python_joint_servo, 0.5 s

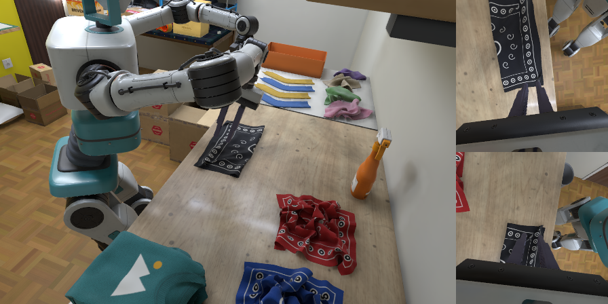R joints 120 45 -113 106 -58 94 3, 368 -218 984, -27 -3 -96, -77 60 20, 30. L joints 107 12 -100 72 113 -87 -70, 504 21 983, -6 -8 -99, -79 61 0, 20. Torso joints 326. Base. Camera 96 -926 1466, 31 75 -58, 94 -33 9
right.servo_j([2.087, 0.781, -1.964, 1.852, -1.021, 1.646, 0.045])
right.gripper.move(0.030)
left.servo_j([1.868, 0.214, -1.747, 1.252, 1.980, -1.520, -1.223])
left.gripper.move(0.020)
torso.move(0.326)
base.move(0.000, 0.000, 0.000)

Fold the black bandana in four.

right.servo_j([2.042, 0.693, -1.918, 1.779, -1.077, 1.626, -0.144])
right.gripper.move(0.040)
left.servo_j([1.871, 0.273, -1.764, 1.308, 2.012, -1.442, -1.031])
left.gripper.move(0.032)
torso.move(0.325)
